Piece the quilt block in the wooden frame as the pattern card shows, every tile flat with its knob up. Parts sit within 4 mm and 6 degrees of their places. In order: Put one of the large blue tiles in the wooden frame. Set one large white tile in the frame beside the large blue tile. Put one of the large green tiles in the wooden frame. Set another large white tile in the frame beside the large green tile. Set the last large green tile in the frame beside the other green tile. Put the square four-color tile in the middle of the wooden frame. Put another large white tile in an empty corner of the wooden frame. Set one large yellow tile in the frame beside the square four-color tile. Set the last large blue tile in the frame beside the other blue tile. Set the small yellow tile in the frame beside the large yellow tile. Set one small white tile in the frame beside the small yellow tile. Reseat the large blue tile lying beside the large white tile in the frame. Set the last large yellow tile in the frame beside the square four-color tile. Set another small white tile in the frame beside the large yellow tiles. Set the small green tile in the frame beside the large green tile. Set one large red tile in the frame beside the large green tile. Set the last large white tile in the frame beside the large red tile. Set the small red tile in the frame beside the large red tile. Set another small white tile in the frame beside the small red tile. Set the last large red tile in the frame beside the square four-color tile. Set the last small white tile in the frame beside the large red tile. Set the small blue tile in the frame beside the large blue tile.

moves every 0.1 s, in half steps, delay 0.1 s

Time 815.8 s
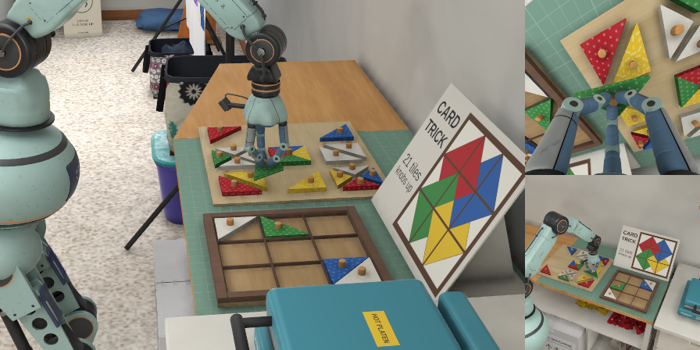C525 R503686676500600500576500565008t500489646i512506646m490506646e437569692

R480500374498540500500
R480502374498542502500
R483502384498538500500
R483508396498534500500i480491488
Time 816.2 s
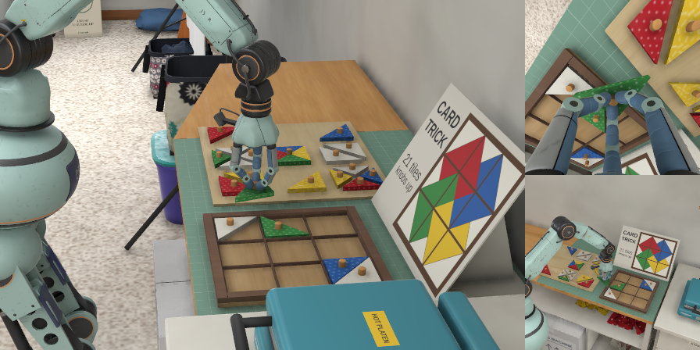C525 R498686648500600501592500538008t500489646i512506646m490506646e436572679

R485514420498526500500
R491520444498518500500
R496524468498512500500
R498524486
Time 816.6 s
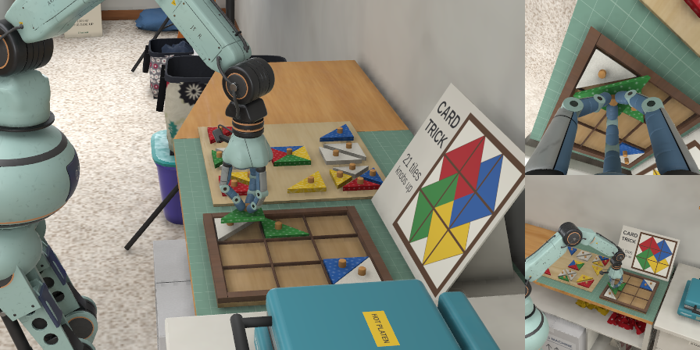C525 R495689630500600500598500519008t500489646i511506646m490506646e436577669

R500520496
R500512500
hold
R500502502
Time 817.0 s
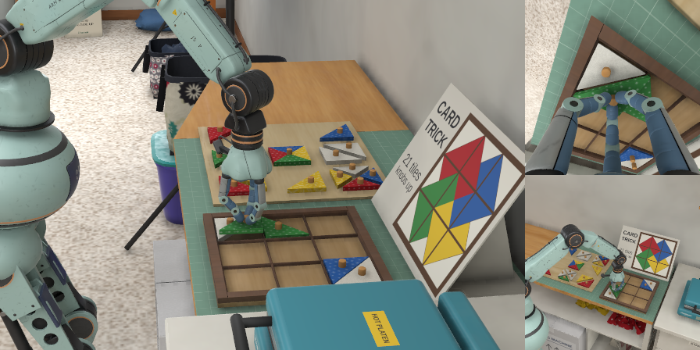C525 R495693628500600500599500516008t500489646i511506646m490506646e437580668

R500502500
hold
hold
hold
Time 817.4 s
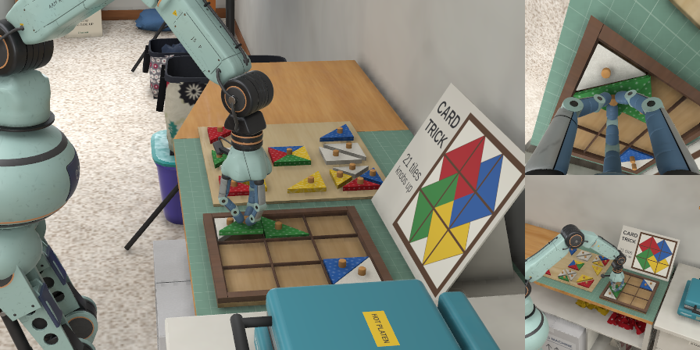C525 R495693628500600500599500516008t500489646i511506646m490506646e437580668

R502504498m520491488
R502508498500502500500
R500510498
R500512500
R500512500
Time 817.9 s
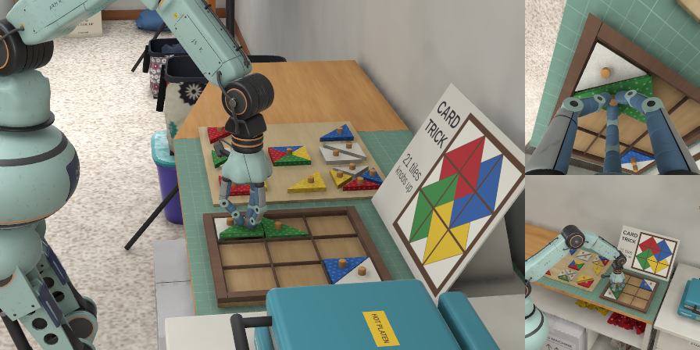C525 R495695628500600500599500516008t500490646i511506646m490506646e438581667

R500512500
R500510500
R500512500
R500510498
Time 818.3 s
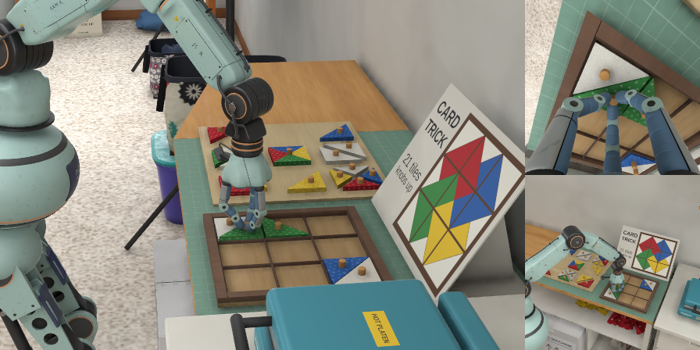C525 R495697628500600500599500516008t500489646i512507646m490506646e438582667

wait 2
R500504498
R500500500
hold
R500502500
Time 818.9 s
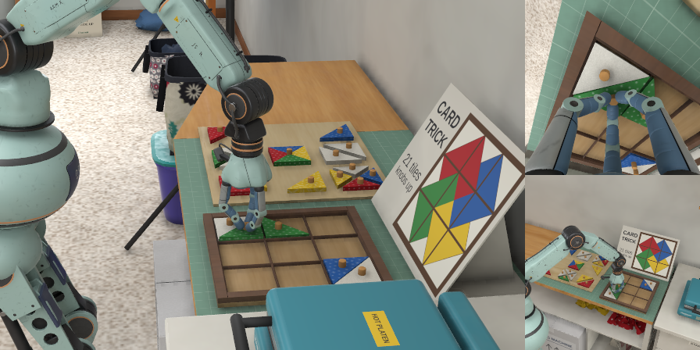C525 R495697628500600500599500515008t500489646i512506646m490506646e438582667

R500506500
R500508500
R500508500
hold
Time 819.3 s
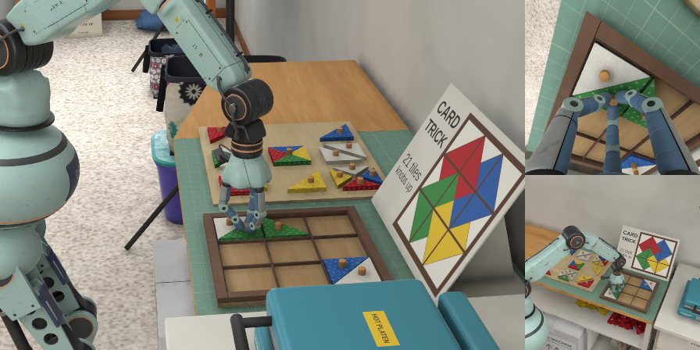C525 R495697628500600500599500515008t500489646i512506646m490506646e438582667

hold
R500500500
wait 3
Rt500508496i487494493m512495494
R500502500t500501499i498499499m502499499
Rt500498500i501501500m499501500
Rt500496500i503502500m497502500
Rt500494500i505503500m494504500
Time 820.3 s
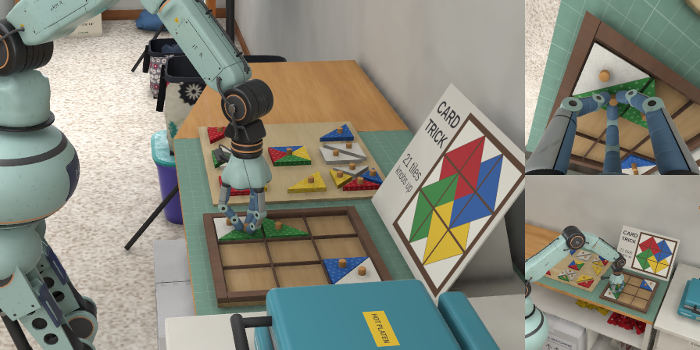C525 R495697628500600500599500516011t500487646i513507646m489506647e438582667

Rt500493500i506504500m494504500
Rt500495500i506504500m493504500
Rt500497501i505503501
Rt500498501i504502501m496502501
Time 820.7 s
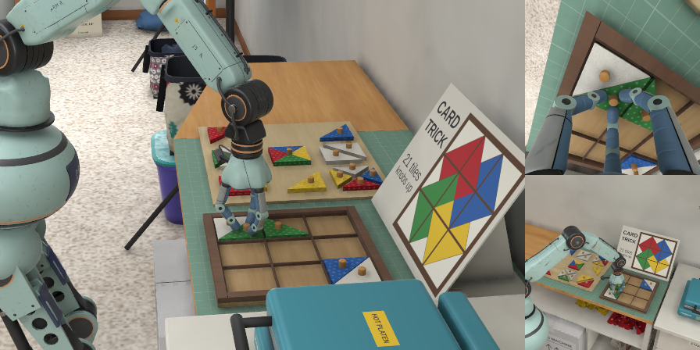C525 R495697628500600500599500516023t500481646i518510646m483510646e438582667

R500500500t500499500i501501500m499500500
R500496500t500505498i493496497m508495497
R500488500t500511495i486492493m515491493
R502476502t500514493i482490490m518489490
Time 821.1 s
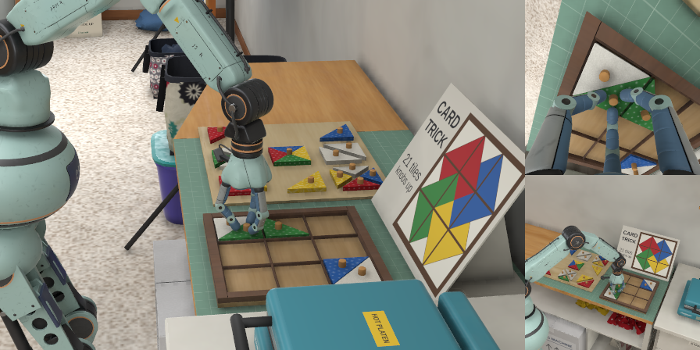C525 R495697628500600500599500516020t500483645i516510645m484509645e438582667

R502466506t500495502i503502503m496502503
R504462518m490506506
R509468540500498500500
R515478568500496500500
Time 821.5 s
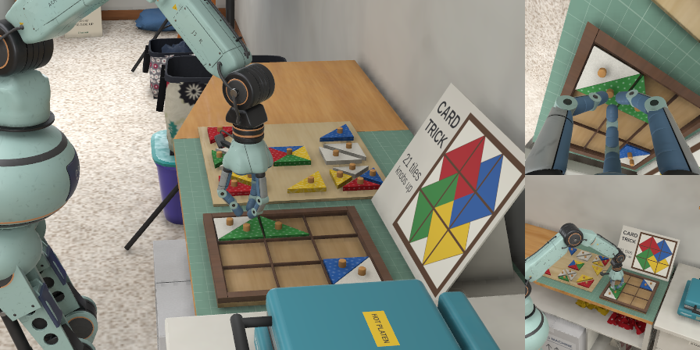C525 R496690631500600500599500516017t500482646i514508645m486508646e436578669

R523490594500496500500
R527498616502496500500
R530500626502494500500
R530500630500494500500
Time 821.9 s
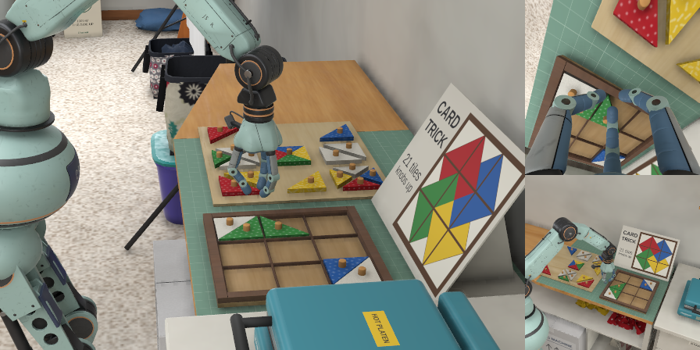C525 R501688652500600500598500519023t500480646i517510647m483509647e437573679

R530500632500494500500
R530500630502494500500
R530500628502494500500
R530500630502494500500
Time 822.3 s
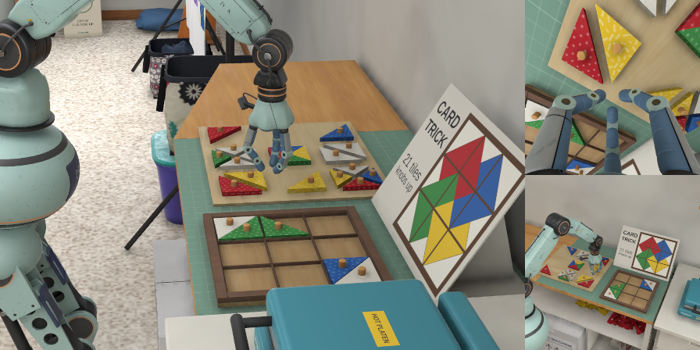C525 R508688681500600499597500524023t500480646i517510647m483509647e440572693

R530500628502496500500
R530500624502496500500
R525502614502494500500
R521504600
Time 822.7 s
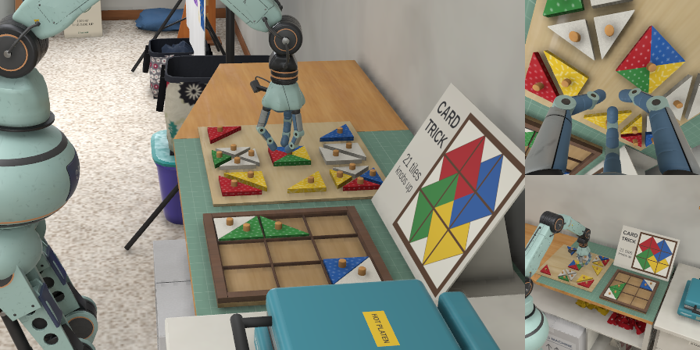C525 R514687708500600500596500527023t500480646i517510647m483509647e443575706

R517504574502496498500
R513504550
R506506526
R502508512500500500500
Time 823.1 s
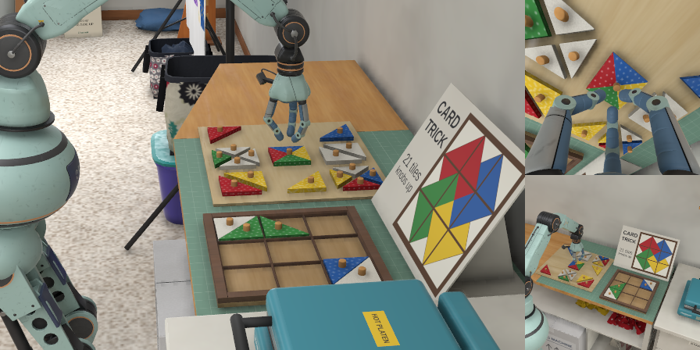C525 R517688723500600500596500529023t500480646i517510647m483509647e445578714

R500508504
R500508500
R500506498
R500504498
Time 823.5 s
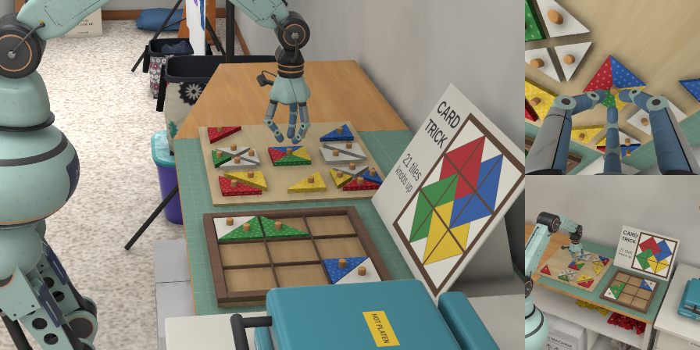C525 R518690724500600500596500529023t500480646i517510647m483509647e446579715

hold
hold
R502508502
R502518502
R502528500
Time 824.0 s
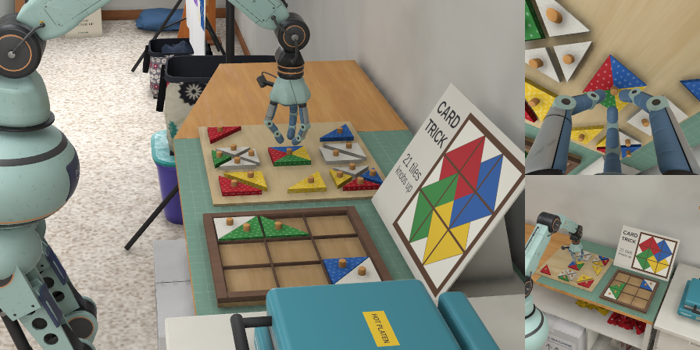C525 R518691724500600500596500529023t500480646i517510647m483509647e446580715

R502530500
R500524500
R500516500t500505500i496497500m505497500
R500508500
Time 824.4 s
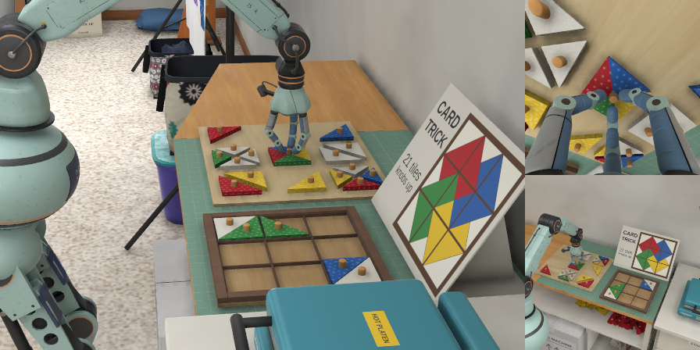C525 R518697724500600500596500529023t500480646i517510647m483509647e448583716

Ri495497500
Rt500505500i495497500m505497500
Rt500505500i497499500m505497500
Ri500500499m501500499
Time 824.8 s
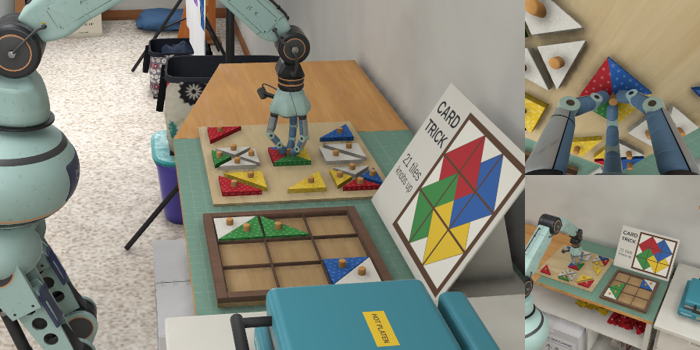C525 R518698724500600500596500529013t500485646i513507647m488507647e449584716

Rt500502499i495497498m505498498
Rt500507496i487493493m512493493
Rt500512493i480489489m518489489
Rt500514492i479488487m520488487
R500498500i480489487m520489487
R500488500
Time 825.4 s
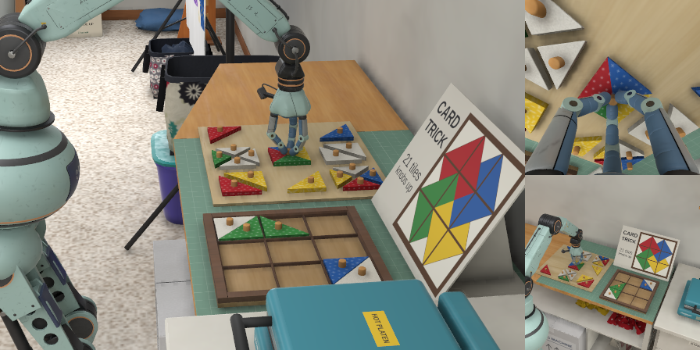C525 R518698724500600500596500529008t500489646i511506647m490505647e449584716

R500474500m520490487
R500460496500502500500
R500452488500510500500
R502456470500526500500
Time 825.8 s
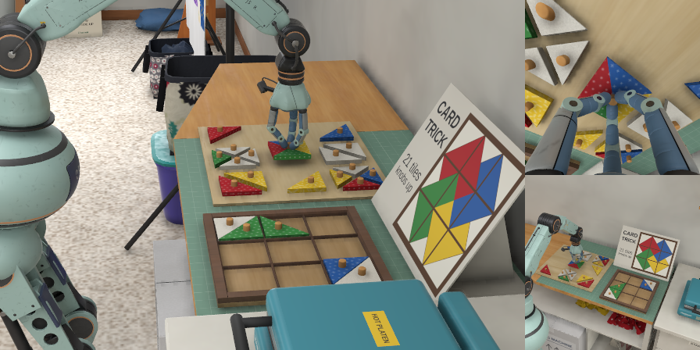C525 R518693724500600500596500529008t500489646i511506647m490505647e447581715

R501466448500542500500
R499482422500562502500
R499494400500580502500
R501500386500590500500
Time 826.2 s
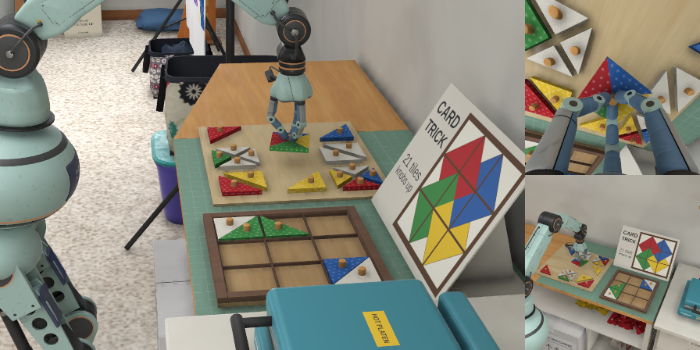C525 R518685713500600500600500498008t500489646i511506647m490505647e444577710

R500500384500592500500
R500500384500592500500
R500500384498594500500
R500500384498594500500
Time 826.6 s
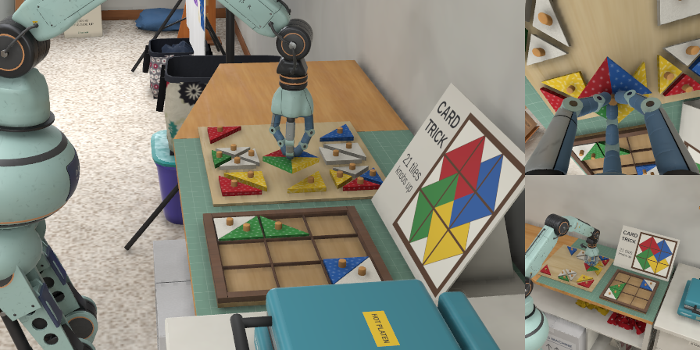C525 R518685688500600501576501435008t500489646i511506647m490505647e445578698

R500500382498594500500
R498502382500594500500
R498500382498596498500
R500500384498594500500
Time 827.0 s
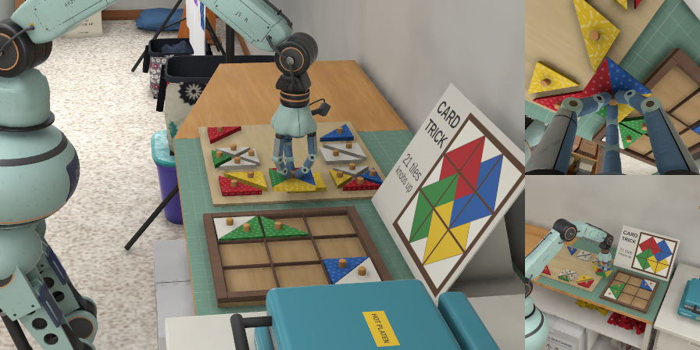C525 R518686662500600501514501401008t500489646i511506647m490505647e445582685

R500500384498594500500
R500502382498594500500
R501500386498592498500
R499504396500586498500
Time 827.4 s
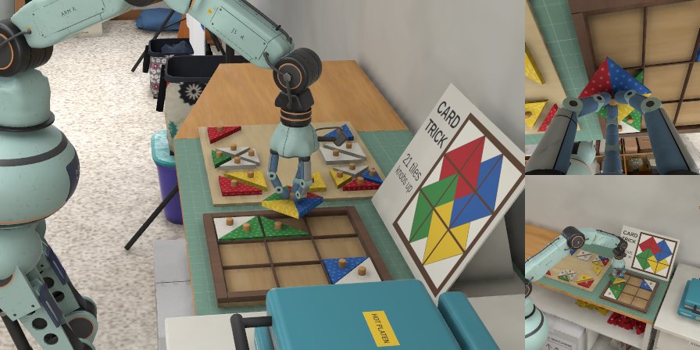C525 R518686636499600500446500416008t500489646i511506647m490505647e446590672

R499508404500578500500
R499514424498562500500
R501520448498544500500
R502524472498524500500
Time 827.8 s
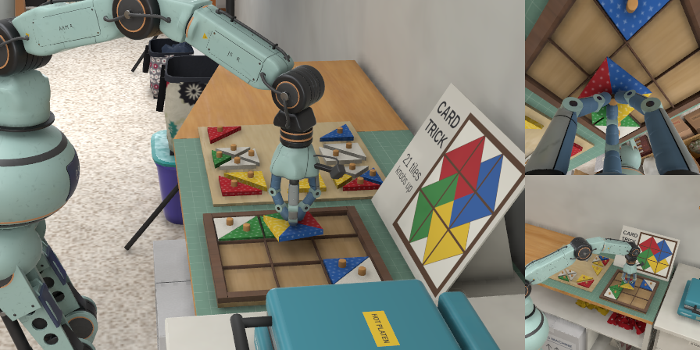C525 R517687616500600501409500459008t500489646i511506647m490505647e446603661

R500526488498510500500
R500520494
R500510498
R500506500500500498500
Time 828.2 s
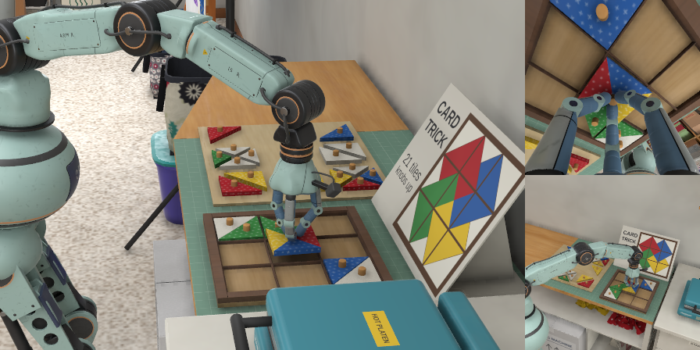C525 R517692612500600500405500470008t500489646i511506647m490505647e447609658

hold
R500502500500500500500
R500500500
hold
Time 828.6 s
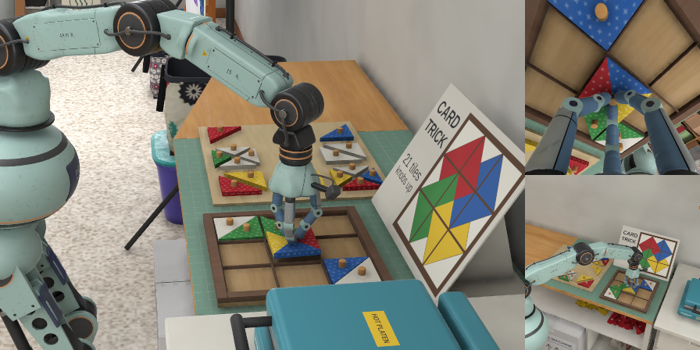C525 R517693612500600500405500470008t500489646i511506647m490505647e447609658

Ri480490487m520491487
hold
R500504502500502500500
R502508502500504500500
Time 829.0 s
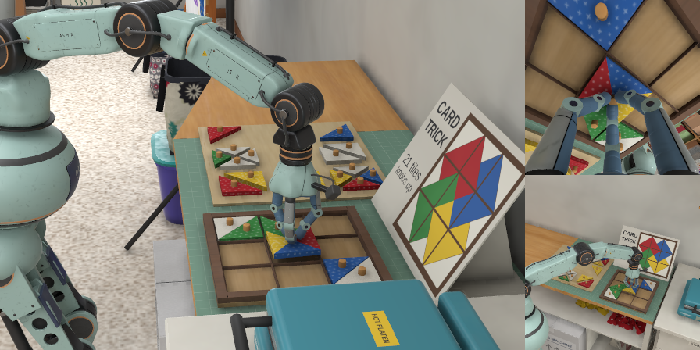C525 R517693612500600500404500470008t500489646i511506647m490506647e447609658

R502510502
R500510500
R498512500
R500512500
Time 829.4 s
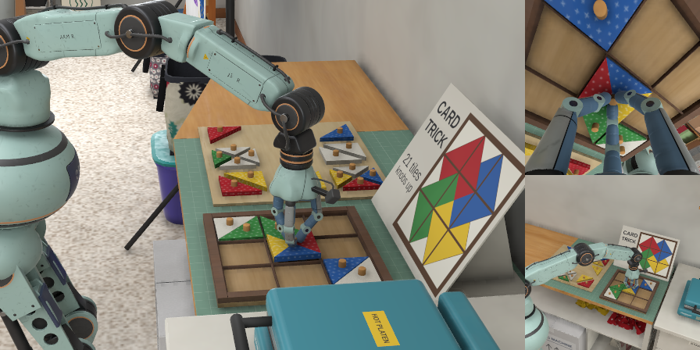C525 R518695612500600500404500472008t500489646i511506647m490506647e447610658

R500512500
R500510500
hold
hold
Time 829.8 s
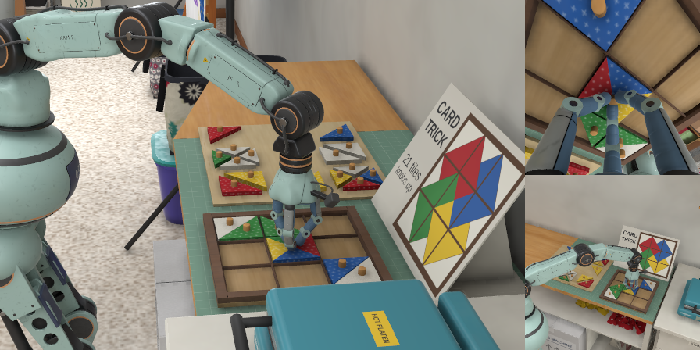C525 R517697612500600500404500472008t500489646i511506646m490506646e448611658

hold
R500500500
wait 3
Rt500508496i488494493m512494493
R500502500t500501499i498499499m502499499
Rt500498500i501501500m499501500
Rt500496500i503502500m497502500
Rt500494500i505503500m494504500
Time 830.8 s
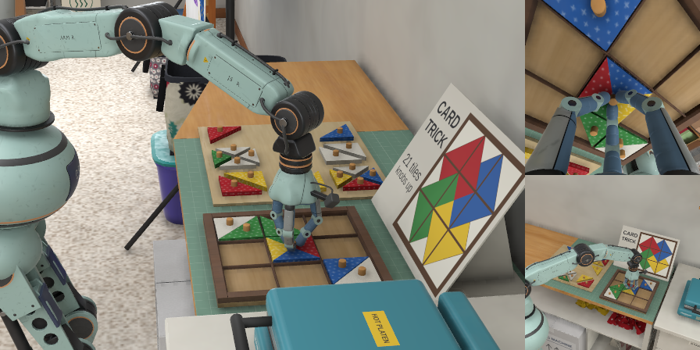C525 R517697612500600500404500472011t500487646i513507647m489506647e448611658

Rt500493500i505503500m493504500
Rt500496500i505503500m493504500
Rt500498501m494503501
Ri503502501m496503501
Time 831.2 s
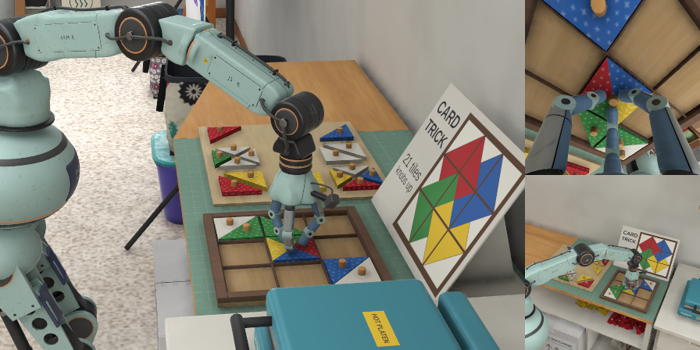C525 R517697612500600500404500472023t500481646i517509646m483510646e448611658

R502500500t500501500i499500500m501500500
R502496500t500505498i492496497m508496497
R500488500t500509496i487492494m513492494
R500476502t500498501i500500501m500500501
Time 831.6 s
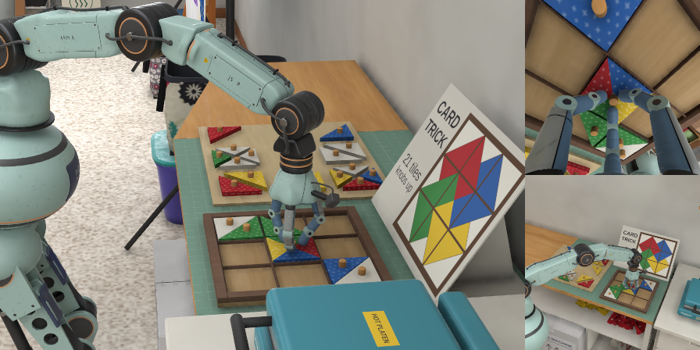C525 R518697612500600500404500472018t500483645i514509645m485509645e448611658

R500466506
R504464516500498500500
R510468536500494500500i504502501
R515478560500490500500
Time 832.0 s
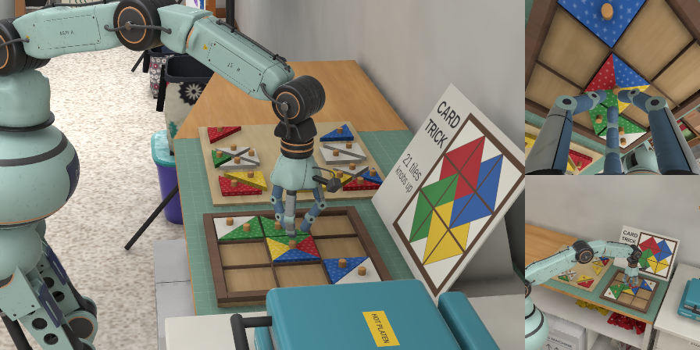C525 R518690615500600500404500471022t500481647i516509647m484509647e447606659

R521488586500488500500
R525496602500484500500
R527500612500482502500
R527500614502482500500
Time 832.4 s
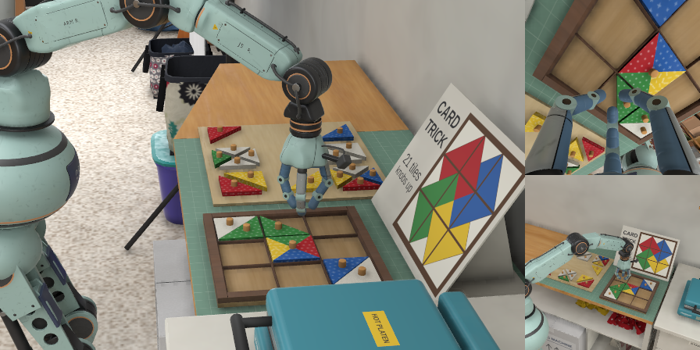C525 R523688634500600499408500461023t500480647i517510646m483510647e449598669

R530500618502482500500
R529500616500482500500
R527500614500482500500
R528500618502482500500
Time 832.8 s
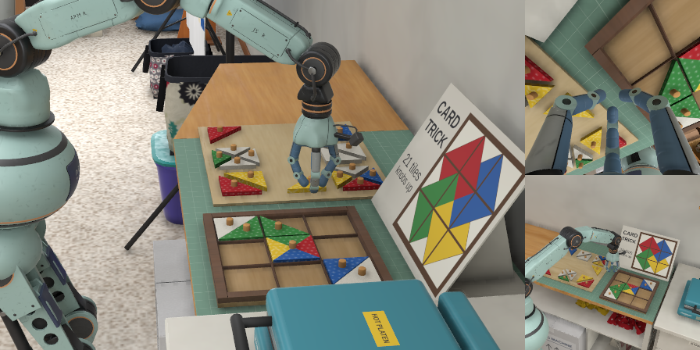C525 R530688659500600499414500449023t500480647i517510646m483510647e452594682

R527500616502482500500
R530500618500482500500
R529500616500482500500
R527500614502482500500
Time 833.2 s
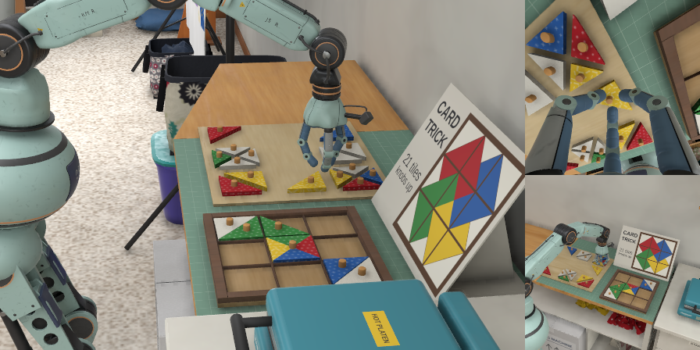C525 R536687685500600499422500437023t500480647i517510646m483510647e455595694

R527500616502482500500
R527500612500484500500
R525502602500484500500
R523504590502486500500
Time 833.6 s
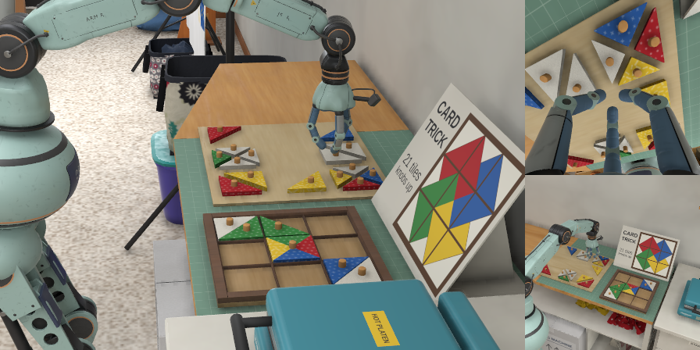C525 R542687709500600499431499428023t500480647i517510646m483510647e458601707

R517504566502490500500
R511506546502492500500
R506508524
R502508508
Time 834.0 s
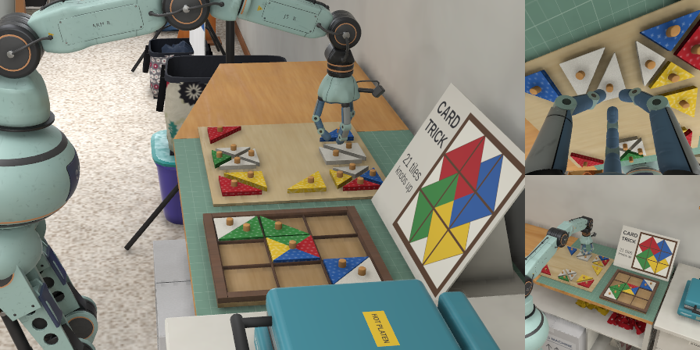C525 R545689723499600500437500423023t500480647i517510646m483510647e460611714

R502508502500500498500
R500508500
hold
R500502500
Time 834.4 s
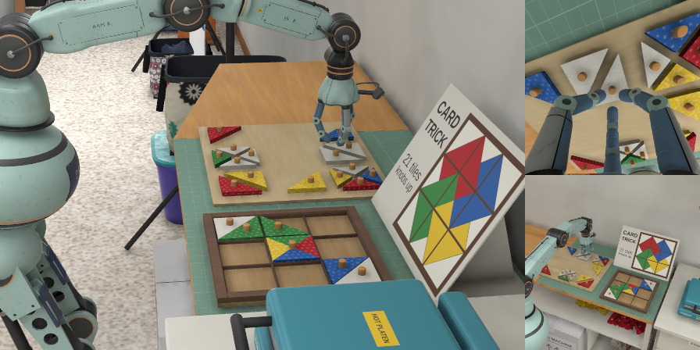C525 R545690723500600500437500423023t500480647i517510646m483510647e460612715

hold
R500502500
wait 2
R500508500
R500518500
R500526502
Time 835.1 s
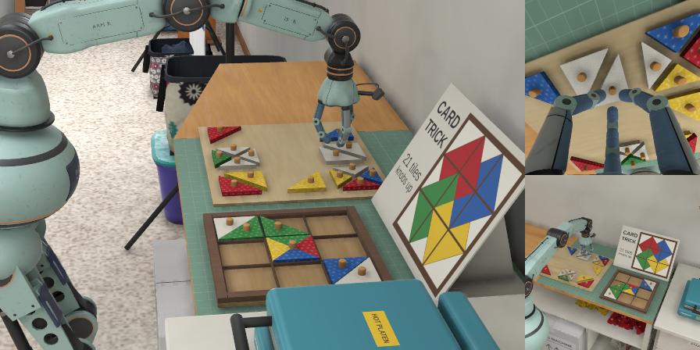C525 R545691723500600500437500423023t500480647i517510646m483510647e460612715

R500530502
R502524500
R502516500t500506500i496498500m505497500
R500508500
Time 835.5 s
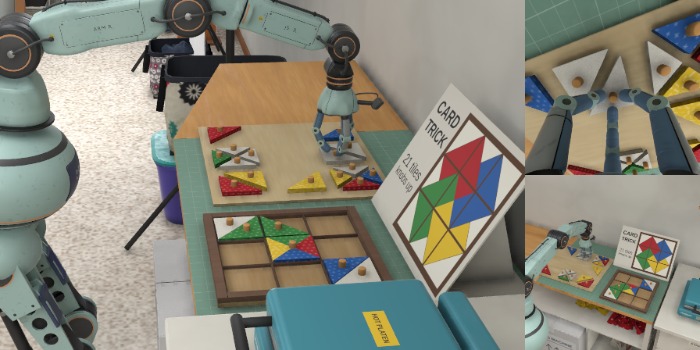C525 R545697723500600500437500423023t500480647i517510646m483510647e461615715

Rt500506500i496498500
R500500500t500506500i496498500m505497500
Rt500506500i496498500m505497500
Rt500501500i496498500m503498500
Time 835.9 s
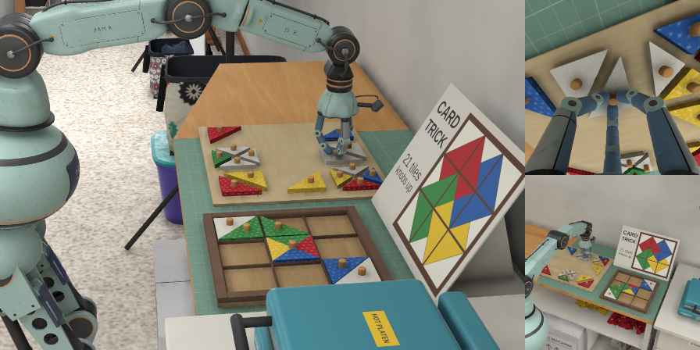C525 R545698723500600500437500423012t500487647i513508647m488507647e461616715

Rt500504497i495497497m505497496
Rt500510494i488493493m512492492
Rt500516491i482490488m519489487
Rt500516491i482490488m519489487
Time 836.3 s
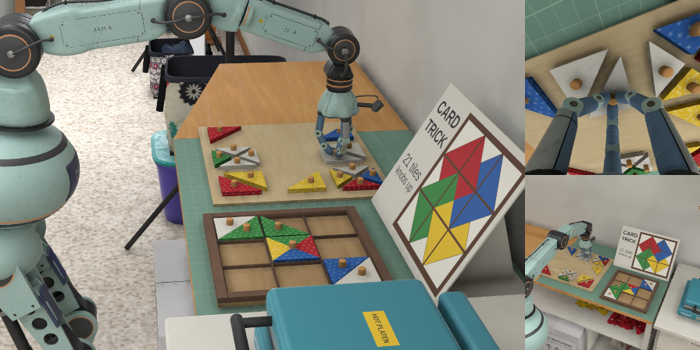C525 R545698723500600500437500423009t500488647i512507647m489506647e461616715

R500498500
R500488500t500515492
R500474500i483489488
R498458496
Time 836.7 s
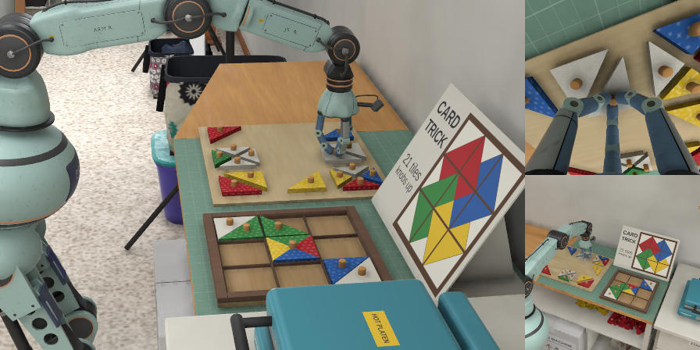C525 R545697723500600500437500423008t500489646i511507646m490506646e461615715

R496450488
R490456468
R481468444
R471482418500500502500
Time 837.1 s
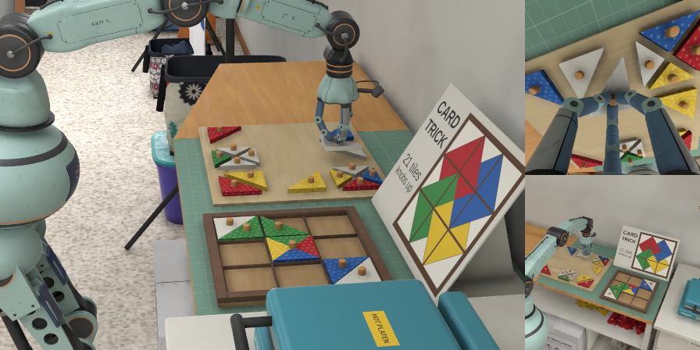C525 R544688720501600500437501423008t500489646i511507646m490506646e459607713

R465492398
R461498387
R456498381
R456500381
